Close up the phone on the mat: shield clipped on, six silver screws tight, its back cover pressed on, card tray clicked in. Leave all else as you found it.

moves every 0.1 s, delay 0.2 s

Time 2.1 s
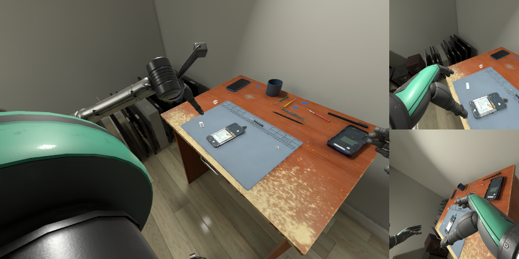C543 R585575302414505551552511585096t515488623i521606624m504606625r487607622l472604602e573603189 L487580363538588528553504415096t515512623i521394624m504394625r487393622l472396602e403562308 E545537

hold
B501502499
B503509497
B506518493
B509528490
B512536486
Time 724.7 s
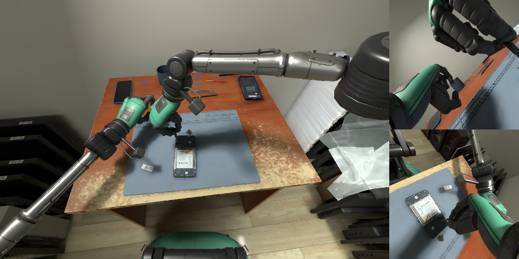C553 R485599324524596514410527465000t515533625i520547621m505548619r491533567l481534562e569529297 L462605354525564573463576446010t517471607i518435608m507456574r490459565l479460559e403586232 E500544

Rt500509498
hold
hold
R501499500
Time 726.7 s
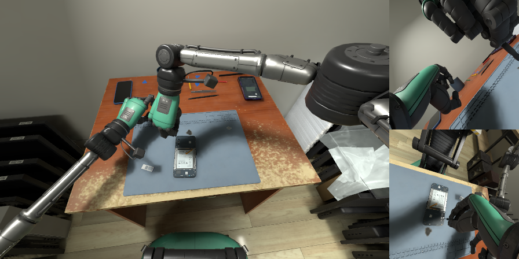C552 R486599326503597525477525406000t515535625i521548622m504549620r491533567l481534562e557533298 L463605354525564573463576446010t517471607i518435608m507456574r490459565l479460559e403586232 E500544

R500501500500505499500
R500501500500507500500
hold
hold
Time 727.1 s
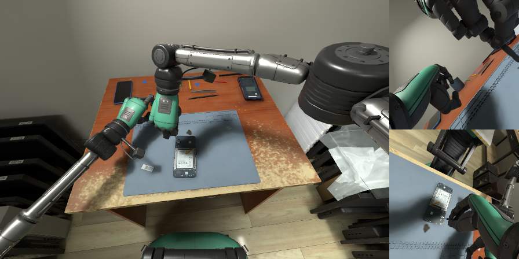C552 R486599326504597525476525406000t515535625i521548622m504549620r491533567l481534562e557534298 L463605354525564573463576446010t517471607i518435608m507456574r490459565l479460559e403586232 E500544

hold
R501500498500502500500
R501500496500504500500
hold
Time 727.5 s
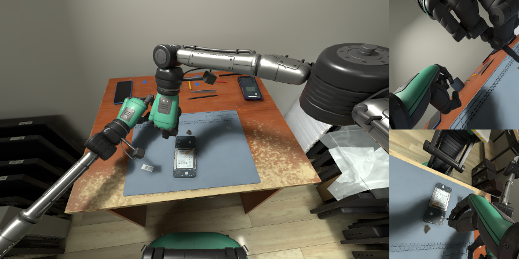C552 R486599326504597525474525407000t515535625i521548622m504549620r491533567l481534562e558534298 L462605354525564573463576446010t517471607i518435608m507456574r490459565l479460559e403586232 E500544

hold
hold
hold
hold
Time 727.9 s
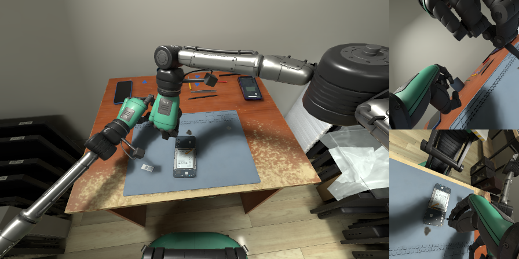C552 R486599325505597525471525408000t515535625i521548622m504549620r491533567l481534562e559534298 L462605354525564573463576446010t517471607i518435608m507456574r490459565l479460559e403586232 E500544

hold
R500501500
hold
hold
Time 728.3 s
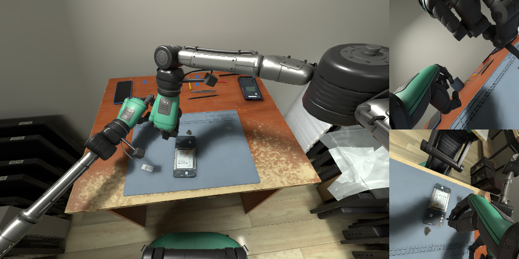C552 R487599325505597525471525407000t515535625i521548622m504549620r491533567l481534562e559534298 L463605354525564573463576446010t517471607i518435608m507456574r490459565l479460559e403586232 E500544

R501501500500501500500
R500501500500503500500
R500501500500506500500
R499501499500510500500
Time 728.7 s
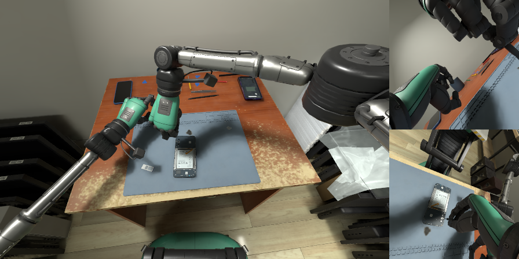C552 R487599325505597525470525408000t515535625i520548621m504549620r491533567l481534562e559534298 L463605354525564573463576446010t517471607i518435608m507456574r490459565l479460559e403586232 E500544

R500501499500512500500
R500501499500513500500e506497500
R500501500500513500500
R499501500500514500500t500502498
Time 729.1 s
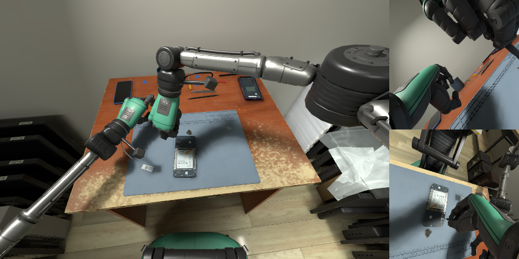C552 R486599325509597524457525413000t515535625i520548621m504549620r491533567l481534562e561534298 L463605354525564573463576446010t517471607i518435608m507456574r490459565l479460559e403586232 E500544

R499501500500513500500t500501499
R499500500500511500500t500501499m500498499
R500500500500509500500t501505498
Rt502508497i500501500
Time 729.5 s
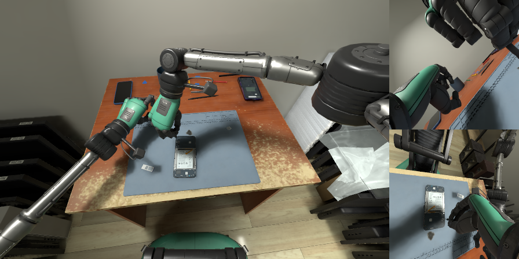C552 R486600325512597522444525421000t514533625i520546621m504548619r491533567l481534562e563534298 L463605354525564573463576446010t517471607i518435608m507456574r490459565l479460559e403586233 E500544

R500500500500502500500t502511497
hold
hold
hold
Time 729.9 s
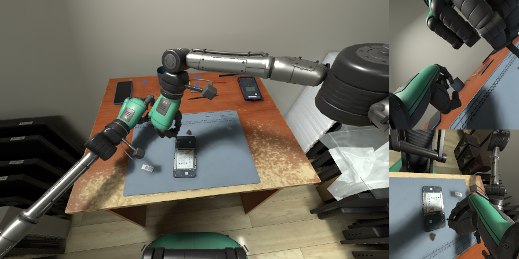C552 R486600325514597521439525425000t515535624i521548621m504548619r491533567l481534562e564534298 L463605354525564573463576446010t517471607i518435608m507456574r490459565l479460559e403586232 E500544

R500499500
R500498500
R500497500
hold
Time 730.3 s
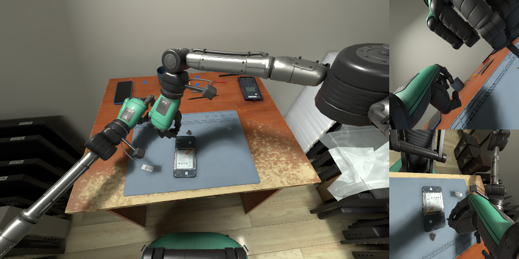C552 R486600325514597521439525425000t515536624i521549622m504549619r491533567l481534562e564533298 L463605354525564573463576446010t517471607i518435608m507456574r490459565l479460559e403586232 E500544

R500498499
R500498499
hold
hold
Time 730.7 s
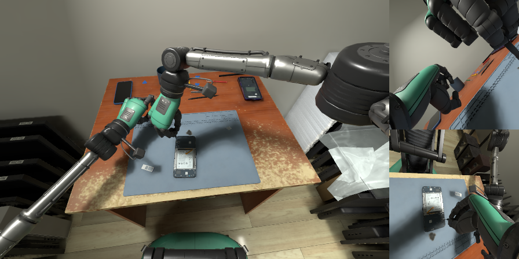C552 R486599325514597521439525425000t516536624i521549622m504549619r491533567l481534562e564533298 L463605354525564573463576446010t517471607i518435608m507456574r490459565l479460559e403586232 E500544

hold
R500499503497501499500 L501499505
R499498505494503499500 L501499511
R499498507495511499500 L501499515
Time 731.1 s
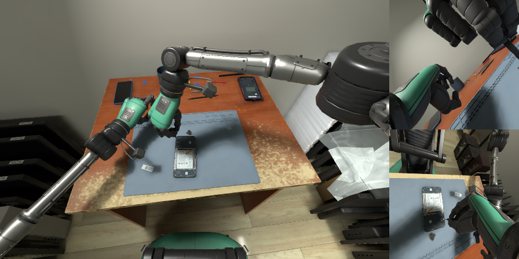C552 R486599325514597520439525425000t516536624i521549622m504549619r491533567l481534562e563533298 L463605355525564573463576446010t517471607i518435608m507456574r490459565l479460559e403586233 E500544

R502499509498522500500e508497500 L501500514
R504499512500536500500e519493499 L502500508
R506499514500547500500e524491498 L501499502
R506499516500552500500e524490497
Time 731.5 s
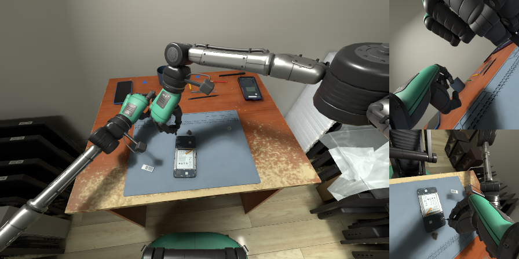C552 R487598328519598511420522444000t516536624i521549622m504549619r491533567l481534562e565532298 L463605360525564573463576446010t517471607i518435608m507456574r490459565l479460559e404586238 E500544

R506499518500554500500e521487496
R506500518500554500500e516483497 L500500500
R506499518500554501500e512480497
R507500518500553500500e506479498
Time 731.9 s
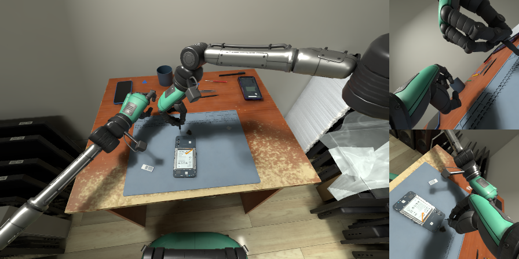C552 R489598335522597495403522513000t516537624i521549622m504549619r491533567l481534562e573527297 L463605360525564573463576446010t517471607i518435608m507456574r490459565l479460559e404585238 E500544

R508499519500554500500e499479499
R508500517500554500500e494482500
R508499518501554500500e491485500
R509499517500554500500e485489502
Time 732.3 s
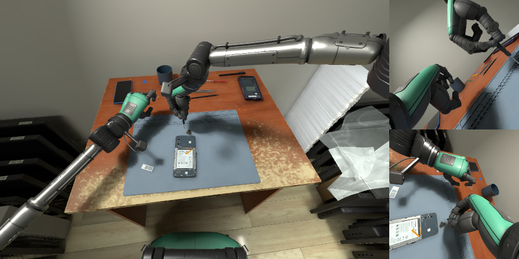C552 R492598341513597482437522575000t516537624i521549622m504549619r491533567l481534562e574519296 L463604360525564573463576446010t517471607i518435608m507456574r490459565l479460559e403585238 E500544

R509499517500554500500e482492502
R510500517500554500500e478496503
R509500516500552500500e476500503
R508500512500544500500e478502503
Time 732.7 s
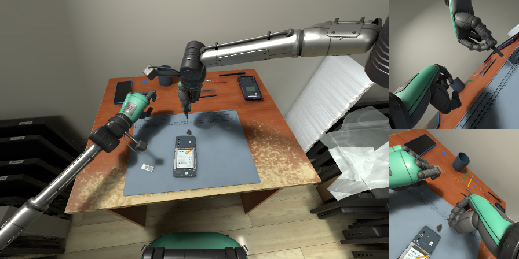C552 R496598349495598479513522597000t516537624i521549622m504549619r491533567l481534562e567516297 L463605360525564573463576446010t517471607i518435608m507456574r490459565l479460559e404585238 E500544

R506500508500533499500
R504502504500518499500
R501504501
R500504500
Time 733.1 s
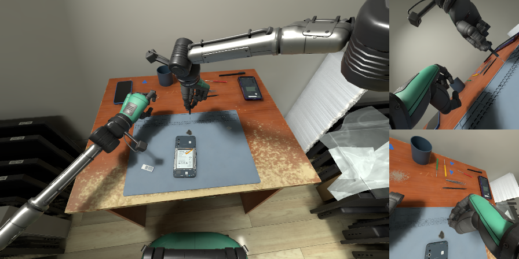C552 R498598353488598482549521585000t516537624i521549622m504549619r491533567l481534562e560517298 L463605360525564573463576446010t517471607i518435608m507456574r490459565l479460559e404585238 E500544

R500503500
hold
hold
R500500499
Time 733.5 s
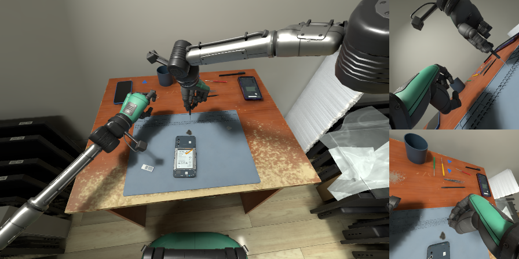C552 R498599353488598482549521584000t516537624i521549622m504549619r491533567l481534562e560518298 L463605360525564573463576446010t517471607i518435608m507456574r490459565l479460559e404585238 E500544

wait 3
R500501498
R501502496
R501503496
R501502499
R500502500
